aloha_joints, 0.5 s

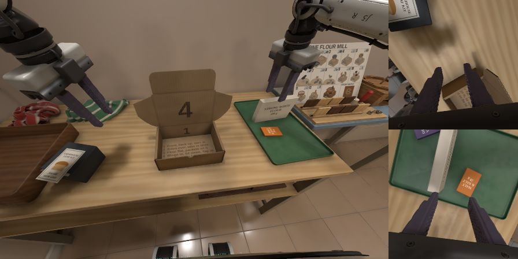R joints 112 39 -104 67 -85 97 -80, 582 -342 195, 9 -15 -98, -96 -27 -4, 56. L joints 123 55 -102 107 -72 91 -54, 451 248 216, 15 -7 -99, 95 -25 16, 40. Torso joints 289. Base. Head -3 46. Camera 150 -4 459, 69 -4 -72, -5 -100 0
[2.142, 0.967, -1.775, 1.862, -1.256, 1.586, -0.943, 0.31, 1.959, 0.676, -1.807, 1.163, -1.478, 1.692, -1.397, 0.44, 0.289, 0.000, 0.000, 0.000, -0.051, 0.804]

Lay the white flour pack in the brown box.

[2.142, 0.967, -1.775, 1.861, -1.255, 1.586, -0.943, 0.31, 1.850, 0.452, -1.877, 0.660, -1.587, 1.653, -1.596, 0.44, 0.289, 0.000, 0.000, 0.000, -0.051, 0.804]
